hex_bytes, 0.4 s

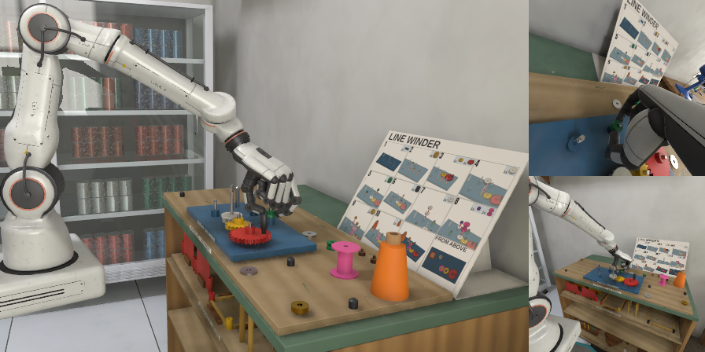R 21 336 1137, -1 100 -1, 95 0 -31, 12, tips 25 43 155, 25 89 156, 9 64 89, -14 61 79, -31 60 72. Base. Camera 389, 0 20 98, 100 -2 0

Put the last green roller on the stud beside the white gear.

7A18FD68D80D80E5F5D8D7F17BA8007F28608038007E188D8037D584D7FC7E384B800800800
